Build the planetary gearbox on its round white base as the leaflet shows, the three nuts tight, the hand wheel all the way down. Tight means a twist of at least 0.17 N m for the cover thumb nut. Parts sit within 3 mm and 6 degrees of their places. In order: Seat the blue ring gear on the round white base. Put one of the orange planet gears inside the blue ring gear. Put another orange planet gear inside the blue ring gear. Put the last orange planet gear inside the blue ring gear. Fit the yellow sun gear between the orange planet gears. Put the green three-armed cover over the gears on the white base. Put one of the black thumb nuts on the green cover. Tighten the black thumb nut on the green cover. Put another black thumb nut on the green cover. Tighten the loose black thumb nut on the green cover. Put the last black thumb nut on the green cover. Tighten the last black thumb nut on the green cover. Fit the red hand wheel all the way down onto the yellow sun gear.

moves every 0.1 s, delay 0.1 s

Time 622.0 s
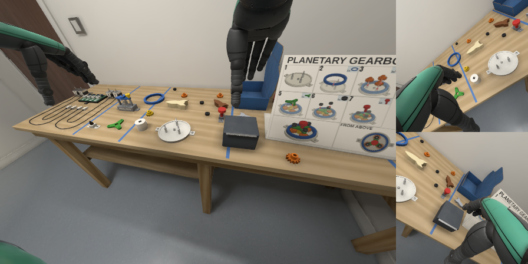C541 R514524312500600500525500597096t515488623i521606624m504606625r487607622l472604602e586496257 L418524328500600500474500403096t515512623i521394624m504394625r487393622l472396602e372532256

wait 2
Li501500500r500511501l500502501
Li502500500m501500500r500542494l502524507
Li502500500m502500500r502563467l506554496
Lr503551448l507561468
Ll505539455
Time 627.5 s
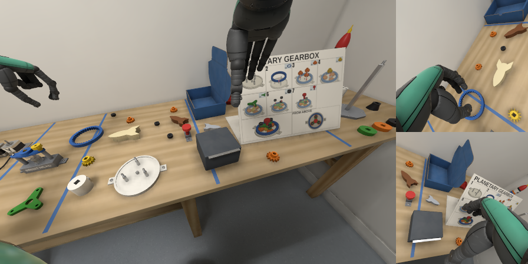C541 R514524312500600500525500597096t515488623i521606624m504606625r487607622l472604602e586496257 L377535340501600500468500405030t515475624i524430625m507431625r490460566l479461559e373541256

L467540509500502501500
L472544508e501512496
L478547506500501500500
L484546504501502500500
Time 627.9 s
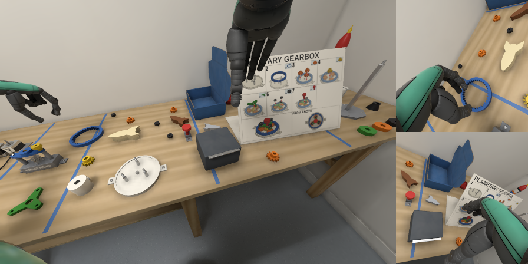C541 R514524312500600500525500597096t515488623i521606624m504606625r487607622l472604602e586496257 L363552345500600499466500406030t515475624i524430625m507431625r490460566l479461559e373546255

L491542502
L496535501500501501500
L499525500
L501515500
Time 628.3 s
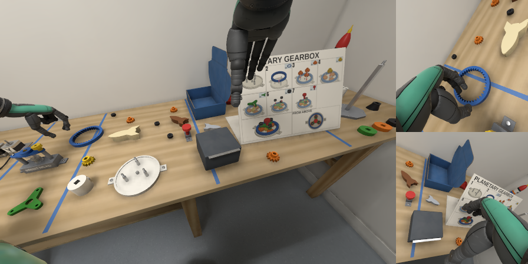C541 R514524312500600500525500597096t515488623i521606624m504606625r487607622l472604602e586496257 L358570346500600500464500407030t515475624i524430625m507431625r490460566l479461559e375553253

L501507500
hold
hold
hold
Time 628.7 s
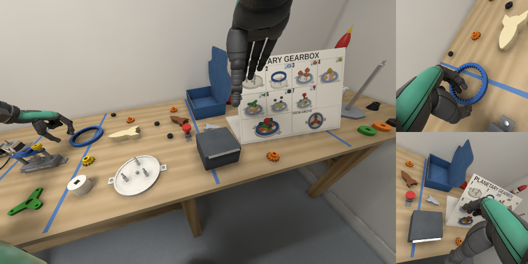C541 R514524312500600500525500597096t515488623i521606624m504606625r487607622l472604602e586496257 L358575346500600500464500407030t515475624i524430625m507431625r490460566l479461559e375556252

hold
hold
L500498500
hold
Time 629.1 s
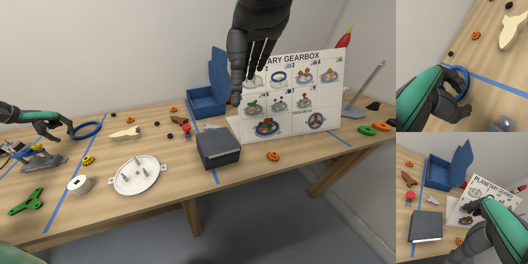C541 R514524312500600500525500597096t515488623i521606624m504606625r487607622l472604602e586496257 L358575346500600500464500407030t515475624i524430625m507431625r490460566l479461559e375556252

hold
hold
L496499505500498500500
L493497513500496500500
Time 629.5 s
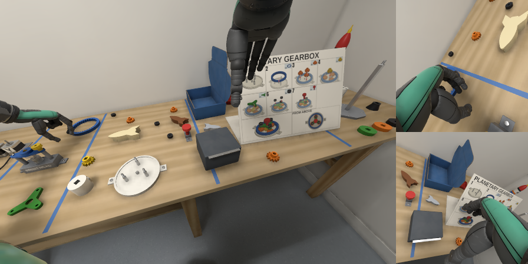C541 R514524312500600500525500597096t515488623i521606624m504606625r487607622l472604602e586496257 L358574346500600500464500407030t515475624i524430625m507431625r490460566l479461559e375555252

L488492522500492500500
L485489527501489500500
L484493525501490500500
L486501519501492501500
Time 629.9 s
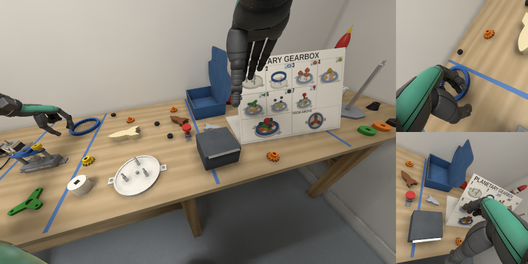C541 R514524312500600500525500597096t515488623i521606624m504606625r487607622l472604602e586496257 L354572354501600500474500404030t515475624i524430625m507431625r490460566l479461559e374546257

L491506510
L497510504
L499508501500499500500
hold
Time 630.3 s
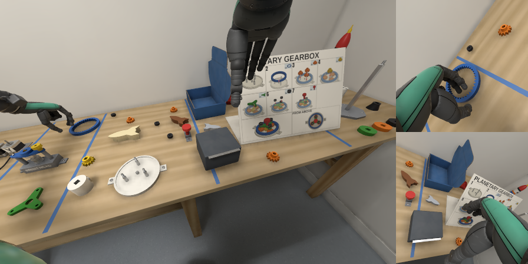C541 R514524312500600500525500597096t515488623i521606624m504606625r487607622l472604602e586496257 L350574360500600500481500402030t515475624i524430625m507431625r490460566l479461559e375541261

hold
hold
L500499503500499500500
L499500506500496500500
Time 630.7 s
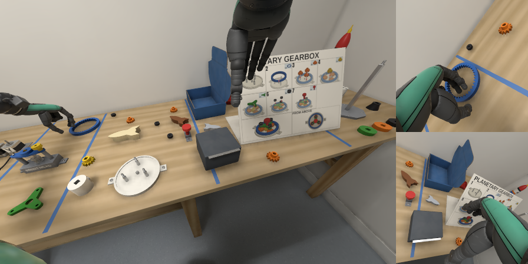C541 R514524312500600500525500597096t515488623i521606624m504606625r487607622l472604602e586496257 L350575360500600500482500402030t515475624i524430625m507431625r490460566l479461559e375541261

L499501508500493500500
L498501509501491500500
L498501509501491500500
L499501508500492500500
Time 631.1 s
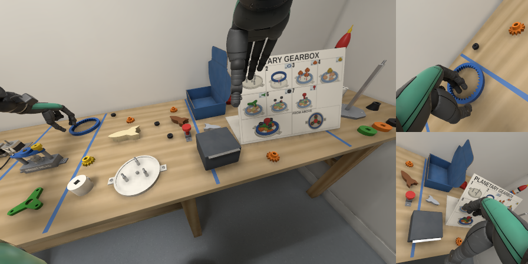C541 R514524312500600500525500597096t515488623i521606624m504606625r487607622l472604602e586496257 L349575363500600500492500400030t515475624i524430625m507431625r490460566l479461559e376542263

L499500507500494500500
L499500505500496501500
hold
hold
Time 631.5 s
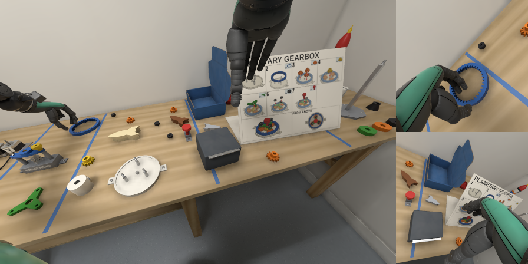C541 R514524312500600500525500597096t515488623i521606624m504606625r487607622l472604602e586496257 L349576366500600500500500400030t515475624i524430625m507431625r490460566l479461559e377543265

L500499500
L500499500
hold
hold
hold
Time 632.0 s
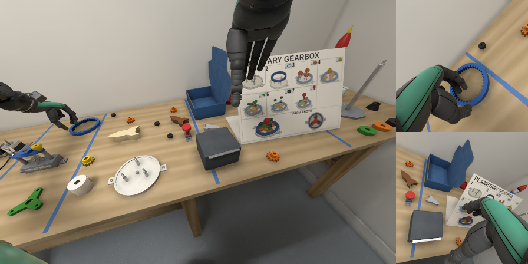C541 R514524312500600500525500597096t515488623i521606624m504606625r487607622l472604602e586496257 L349575366500600500500500400030t515475624i524430625m507431625r490460566l479461559e377543266

L500506499
L500513499
L500519500
L500522500
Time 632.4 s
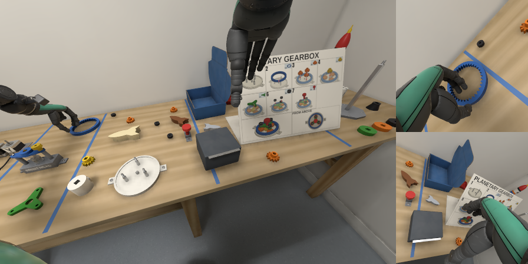C541 R514524312500600500525500597096t515488623i521606624m504606625r487607622l472604602e586496257 L349579366500600500500500400030t515475624i524430625m507431625r490460566l479461559e377544265

L501520499
L500513499
L500506500
hold
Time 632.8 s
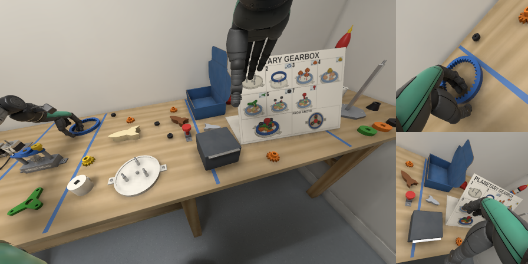C541 R514524312500600500525500597096t515488623i521606624m504606625r487607622l472604602e586496257 L349586366500600500500500400030t515475624i524430625m507431625r490460566l479461559e377546264

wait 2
Lt500496500i500505500m500505500
hold
Li500505500m500505500
Lt500497500i500505500m500505500
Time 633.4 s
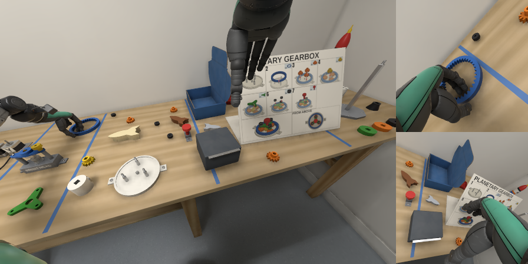C541 R514524312500600500525500597096t515488623i521606624m504606625r487607622l472604602e586496257 L349587366500600500500500400024t515473624i524434626m507434625r490460566l479461559e377547264

Lt500497500i500505500m500505500
Lt500497500i500506500m500505500
Lt500497500i500506500m500505500
Lt500497500i500506500m500505500
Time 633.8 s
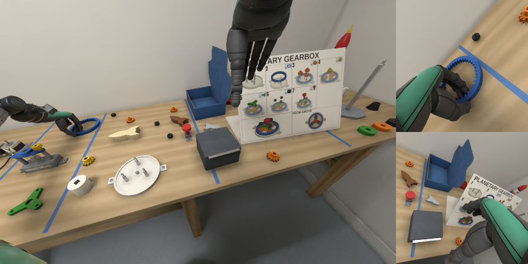C541 R514524312500600500525500597096t515488623i521606624m504606625r487607622l472604602e586496257 L349587366500600500500500400015t515469624i524440626m507440625r490460566l479461559e377546264

Lt500501501i500501500m500505500
Lt500496499i499503499m500502499
Lt501487496i498506497m499504497r500500498l500499499
Lt502479493i498510496m499507496r500500497l500500497
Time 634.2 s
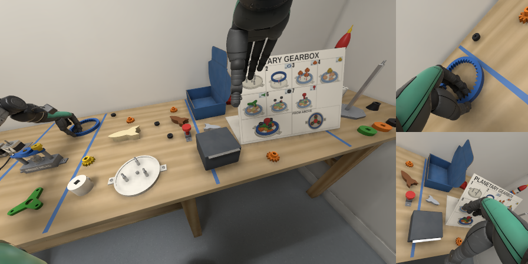C541 R514524312500600500525500597096t515488623i521606624m504606625r487607622l472604602e586496257 L349587366500600500500500400012t515470625i524443626m507444626r490460566l479461559e377546264

L500495500t502478492i498511496m499509495l501500497
L500487500m499510495r500500497l501499497
L504476497500503499500r500500497l501499498
L510468493500508499500t502480493l500500498
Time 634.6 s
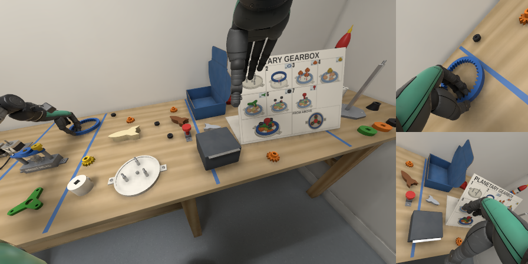C541 R514524312500600500525500597096t515488623i521606624m504606625r487607622l472604602e586496257 L349584366500600500500500400008t515467624i523444625m506443625r490460562l479461556e377546264

L517468488501513500500r500500497l500500498
L525477483501516500500e492498485
L530483480500517500500r500499497l500499498e496511487
L533486477500520499500e500521489
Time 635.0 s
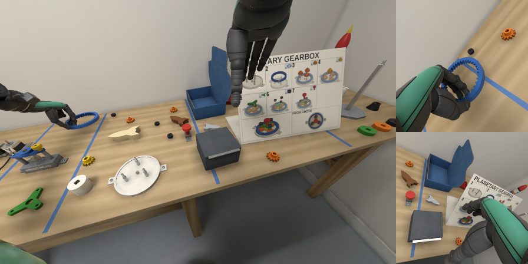C541 R514524312500600500525500597096t515488623i521606624m504606625r487607622l472604602e586496257 L356572362500600501483501401008t515467624i523444625m506443625r491460559l479460553e374542260

L540486472500526499500
L546489467500531499500r499499499l500499499
L547490466500532498500e502516491
L546493467500533498500e501510492
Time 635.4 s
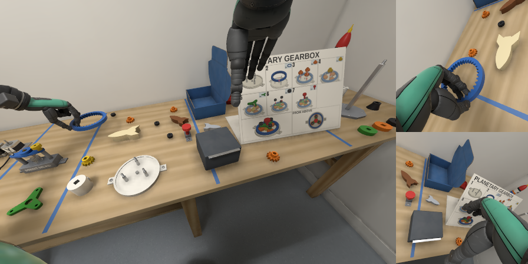C541 R514523312500600500525500597096t515488623i521606624m504606625r487607622l472604602e586496257 L372567350500600502450502414008t515467624i523444625m506443625r490459557l479459552e375551255

L546495468500533498500r500499499
L546497468500533498500
L546497468500533498500
L547498467499533498500e502506498
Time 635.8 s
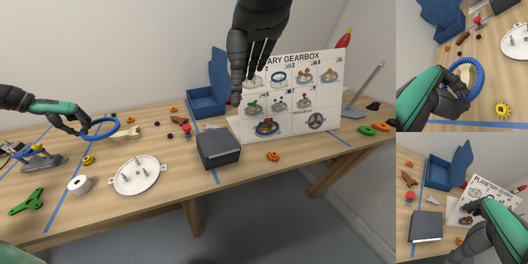C541 R514524312500600500525500597096t515488623i521606624m504606625r487607622l472604602e586496257 L391565336502600503416503446008t515467624i523444625m506443625r490458556l478458551e376557253

L549500466499532498500e498498495
L549502466499531497500e495493493
L547504467499528497500e497496496
L542506470499524498500e500501499
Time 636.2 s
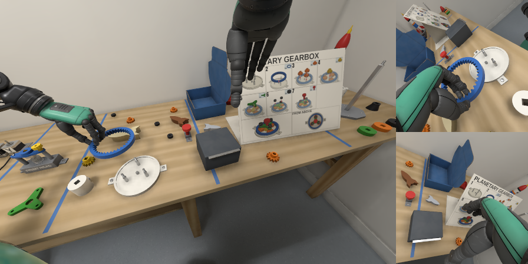C541 R514524313500600500525500597096t515488623i521606624m504606625r487607622l472604602e586496257 L411564322504600501401504490008t515467624i523444625m506443625r490458556l478458551e375557251

L535508476499519498500
L524510483499513498500
L512511491
L504510497500502499500
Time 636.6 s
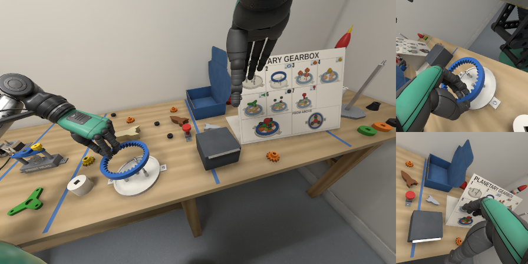C541 R514524312500600500525500597096t515488623i521606624m504606625r487607622l472604602e585496257 L426567312506600499402506518008t515467624i523444625m506443625r490458556l478458551e375557251

hold
hold
hold
L501500500500497500500
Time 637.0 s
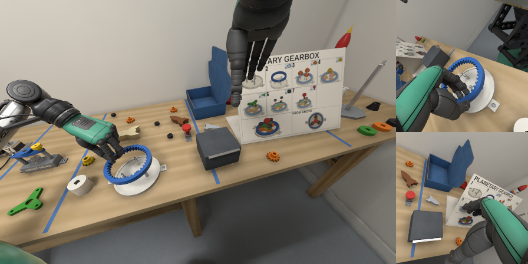C541 R514524312500600500525500597096t515488623i521606624m504606625r487607622l472604602e586496257 L427570311506600499402506520008t515467624i523444625m506443625r490458556l478458551e376559250

L501501500500494500500
L500505500500495500500
L500508499
L500511499
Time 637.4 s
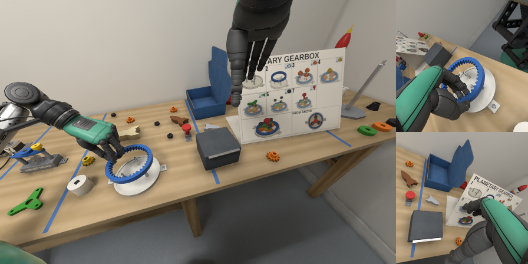C541 R514524312500600500525500597096t515488623i521606624m504606625r487607622l472604602e586496257 L427571311506600499401506514008t515467624i523444625m506443625r490458556l478458551e377561249

L500513500
L500515500
L500515500
L500513500
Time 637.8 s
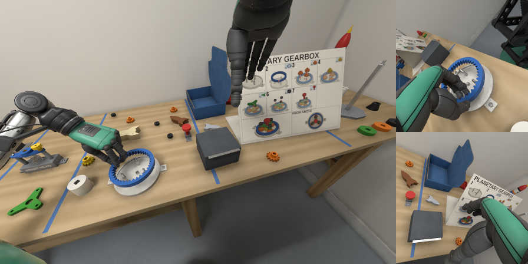C541 R514524312500600500525500597096t515488623i521606624m504606625r487607622l472604602e586496257 L427577311506600499401506514008t515467624i523444625m506443625r490458556l478458551e377563247

L500510499
L500506499
L500503500
hold
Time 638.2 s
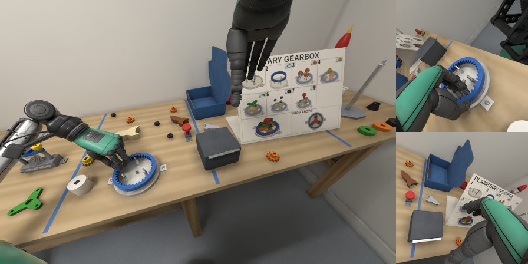C541 R514524312500600500525500597096t515488623i521606624m504606625r487607622l472604602e586496257 L427581311506600499401506514008t515467624i523444625m506443625r490458556l478458551e378565245

hold
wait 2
L500501499
L500504499
L500506499
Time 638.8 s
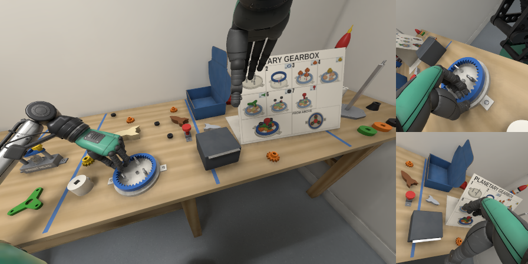C541 R514524312500600500525500597096t515488623i521606624m504606625r487607622l472604602e586496257 L427582311506600499401506514008t515467624i523444625m506443625r490458556l478458551e378565245

L500505500
L500503500
hold
L500500500
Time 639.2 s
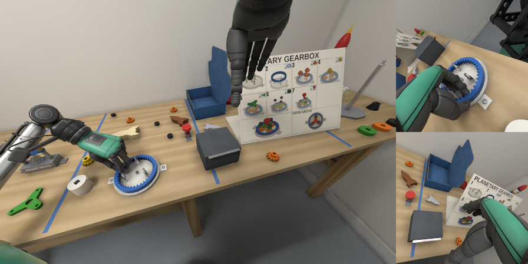C541 R514524312500600500525500597096t515488623i521606624m504606625r487607622l472604602e586496257 L427584311506600499401506514008t515467624i523444625m506443625r490458556l478458551e378566244

hold
Lt501480493
L500500500500500501500t501485495i499508497m500508496
Lt500495499i500503499m500503499
Lt500501500i500499500m500499500
Lt500501500i500498500
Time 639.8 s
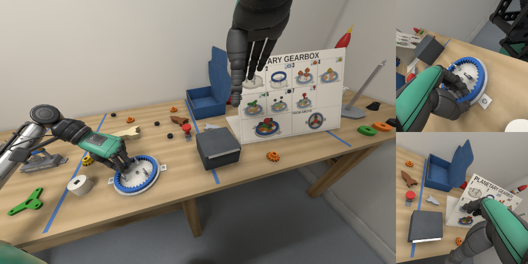C541 R514524312500600500525500597096t515488623i521606624m504606625r487607622l472604602e586496257 L427584311505600499401506514009t514468624i524444626m506443625r490458556l478458551e378566244

Lt500501500i499498500m500498500
Lt501502500i500498500m500498500
Lt501504500i500494500m500494500r500501501l500501501
Li500494500r500503503l500502504
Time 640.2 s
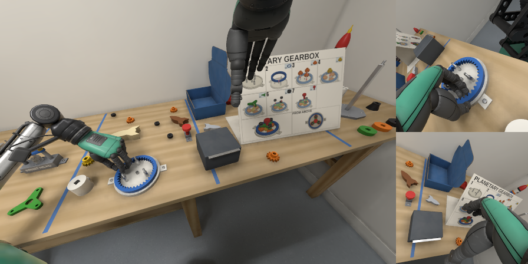C541 R514524312500600500525500597096t515488623i521606624m504606625r487607622l472604602e586496257 L427584311506600499401506514015t515470624i523441626m506440626r490458556l478458551e378566244

Lt500501500i500495500r500502506l500501503
Lt500499500l501501505
Lr500500503
Lr500500502l501501504
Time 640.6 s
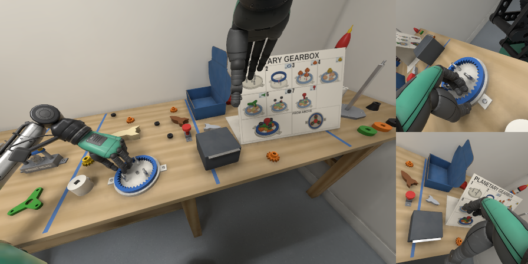C541 R514524312500600500525500597096t515488623i521606624m504606625r487607622l472604602e586496257 L427584311506600499401506514022t515472624i524435626m506435626r490460562l479460556e378566244

L500498499r500500502l500500502
L500493499r500500502l500500502
L500488500r500500502
L500479500r500500502
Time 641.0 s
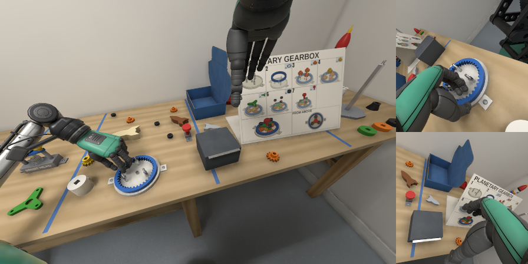C541 R514524312500600500525500597096t515488623i521606624m504606625r487607622l472604602e586496257 L427583311506600499401506514021t515472624i524435626m506435626r490460564l479461559e378566245

L500471500
L500470500
L500475500e495486507
L500482500
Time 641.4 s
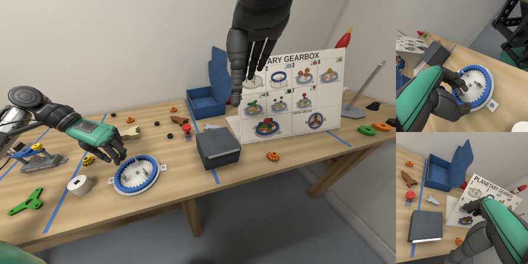C541 R514524312500600500525500597096t515488623i521606624m504606625r487607622l472604602e585496257 L427572311505600499401505514021t515472624i524435626m506435626r490460566l479461560e377562248

L500488500
hold
L500498500
hold
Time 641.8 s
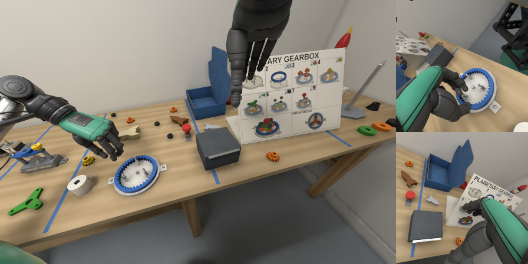C541 R514524312500600500525500597096t515488623i521606624m504606625r487607622l472604602e586496257 L427567311505600499401506514021t515472624i524435626m506435626r490460566l479461560e376559250

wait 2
Lt500504501i500494501m500503497
Lt500516502i498480502m499515485
Lt499530501i495468500m499519469
Lt500535498i496467497m500516459
Lt500526497i494479496m501507469
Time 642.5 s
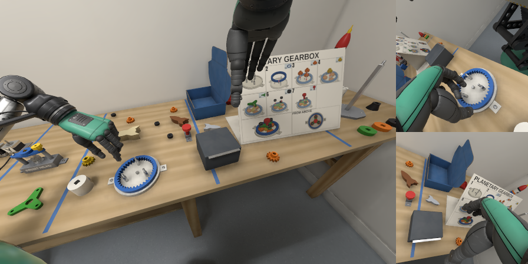C541 R514524312500600500525500597096t515488623i521606624m504606625r487607622l472604602e586496257 L427567311506600499401506514039t515486626i522416628m505450609r490460566l479461560e376558250

Lm501502484
Lm501501494
Lm500499495
Li499499500
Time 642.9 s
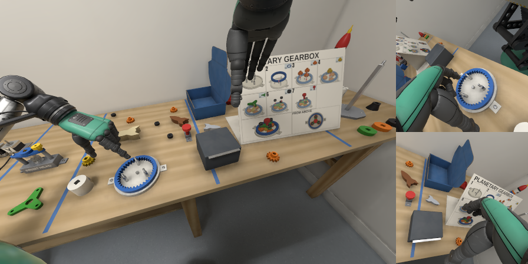C541 R514524312500600500525500597096t515488623i521606624m504606625r487607622l472604602e586496257 L427567311506600499401506514071t515512623i516395624m506458578r490460566l479461560e376558250

Lm500499498
L500500501500499500500t500493502i499508502
L497500509500497500500t500488502i500512502
L494500519500495500500t500484501i500512501
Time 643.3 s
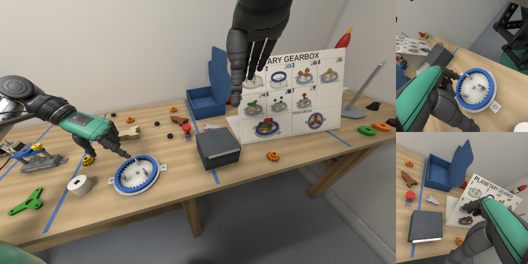C541 R514524312500600500525500597096t515488623i521606624m504606625r487607622l472604602e586496257 L427567311506600499401506513070t515511623i515397625m506456574r490460566l479461560e376558250

L490499533500491500500
L487500544500486501500t500491499i500502498
L485499547500483501500t500490500i500505499
L486498545501482501500t500487500i500510500e495455513
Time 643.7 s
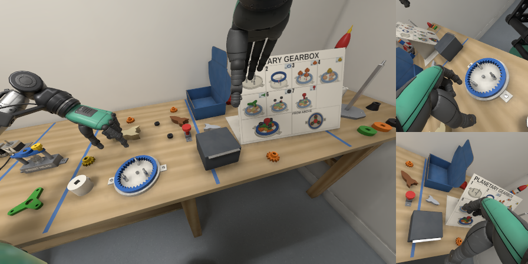C541 R514524312500600500525500597096t515488623i521606624m504606625r487607622l472604602e586496257 L423567324505600499400505501047t515495624i515410626m506456574r490460566l479461560e374550255

L486498542501482501500t500488500i500511500e495438507
L486498539501481502500t500490500i500511500e501426506
L486497539501481502500t500498500e510437513
L488497540501481501500t500497499i500506499m500500499r500500499e515456518
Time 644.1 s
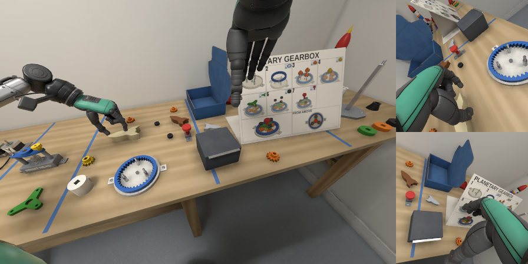C541 R514524312500600500525500597096t515488623i521606624m504606625r487607622l472604602e586496257 L418567342504600500403504475027t515481624i515422626m506456574r490460566l479461560e373525259

L489498540501481501500t500502500i500502500m500501500r500499500
L489497539501481501500t500501500i500502500m500500501
L489498538500481501500t501493499i501509499m500500499r500500499l500500499
L488498539500481501500t500497500i500503500m500499500r500500501l500501500e517493523
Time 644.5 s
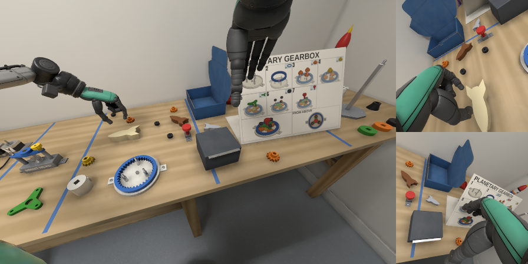C541 R514523312500600500525500597096t515488623i521606624m504606625r487607622l472604602e585496257 L413565359502600500414502449024t515480624i515426626m506457574r490460566l479461560e380510267

L488498541501481501500t500493499i500506499m500500499r500500499l500500499e517499524
L487500542501481501500t499501501i499497501m500500501r500500501l500500501e518505527
L487502541500482501500e520510528
L488506538500483501500
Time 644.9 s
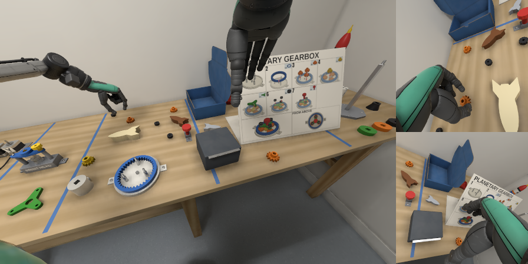C541 R514524312500600500525500597096t515488623i521606624m504606625r487607622l472604602e585496257 L407565376501600500431501428016t515474624i515432625m506457574r490460565l478461559e388509278

L492512524500486500500t500501500
L497517508501489500500
L498517500
L499515498
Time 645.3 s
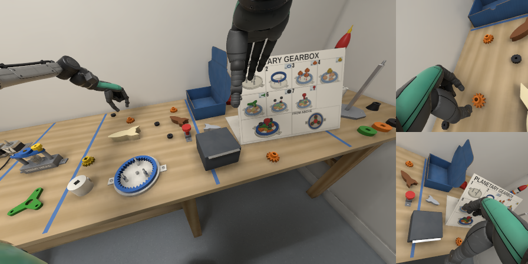C541 R514524313500600500525500597096t515488623i521606624m504606625r487607622l472604602e585496257 L404570386500600499447500415019t515477625i515429626m506457574r490460566l478461560e394512285

L501510499500499500500
L501504500
hold
hold
